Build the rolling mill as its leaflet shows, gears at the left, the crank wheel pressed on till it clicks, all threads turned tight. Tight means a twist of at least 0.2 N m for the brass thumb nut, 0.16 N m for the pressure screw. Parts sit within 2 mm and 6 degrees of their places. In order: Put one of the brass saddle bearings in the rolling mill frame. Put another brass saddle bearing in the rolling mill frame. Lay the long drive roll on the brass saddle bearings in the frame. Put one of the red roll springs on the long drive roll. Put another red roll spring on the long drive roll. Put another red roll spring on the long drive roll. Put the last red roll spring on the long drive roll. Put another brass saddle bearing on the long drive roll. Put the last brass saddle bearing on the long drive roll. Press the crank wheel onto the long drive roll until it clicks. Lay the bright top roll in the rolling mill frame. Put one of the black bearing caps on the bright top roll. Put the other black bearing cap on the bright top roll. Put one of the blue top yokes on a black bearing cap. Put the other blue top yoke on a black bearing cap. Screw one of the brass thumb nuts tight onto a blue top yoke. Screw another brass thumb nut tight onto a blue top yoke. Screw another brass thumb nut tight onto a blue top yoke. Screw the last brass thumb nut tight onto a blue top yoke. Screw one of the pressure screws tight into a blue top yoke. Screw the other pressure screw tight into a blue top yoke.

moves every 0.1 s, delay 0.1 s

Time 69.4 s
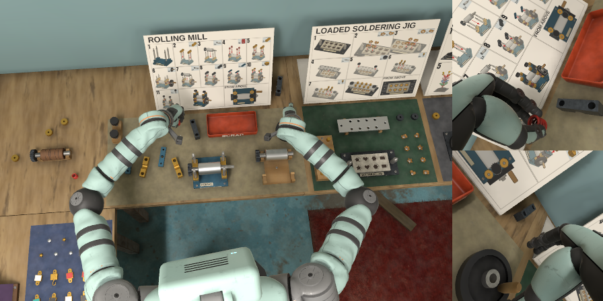C571 R555822384521598500502500600081t513490603i518588605m503589605e595777304 L462810379499600501464500407008t513473604i521453606m505451605e404774302

L536478471499486500500
L536477470499485500500
L536478470499485500500
L536479471499486500500
L536484470499486500500
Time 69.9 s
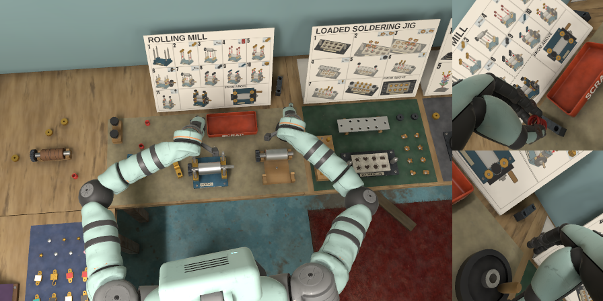C571 R555822384521598500502500600081t513490603i518588605m503589605e595777304 L481799364500600501492501400008t513473604i521453606m505451605e413768307

L535490471500486500500
L527496478500489501500
L518501484499493500500
L508501491499496500500
Lt501490497m500503498
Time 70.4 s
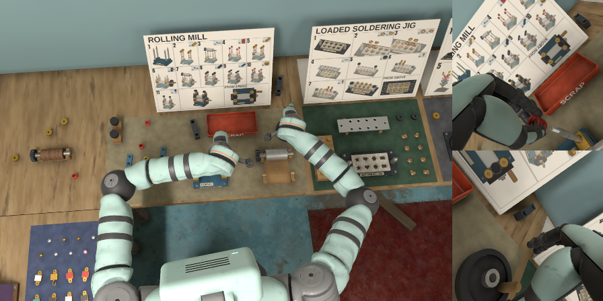C571 R555822384521598500502500600081t513490603i518588605m503589605e595777304 L498795351500600500514500401008t513473604i521453606m505451605e428762311

Lt501492498i498507498m500502499
hold
Lm500503499
hold
L500499499
